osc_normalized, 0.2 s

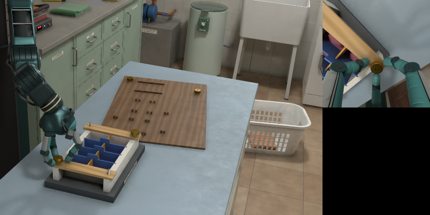R 583 -262 89, 0 -1 -100, -77 -63 0, 36, tips 0 -26 152, 23 13 153, -23 13 153. Base. Camera 1448 -982 800, -53 73 -44, 79 61 8

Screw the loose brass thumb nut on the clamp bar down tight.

[0.002, 0.000, -0.002, 0.006, 0.002, 0.023, 0.52, 0.000, 0.000, 0.000, 0.000, 0.000, 0.000, 0.000, 0.000, 0.000, 0.000, 0.000, 0.000]
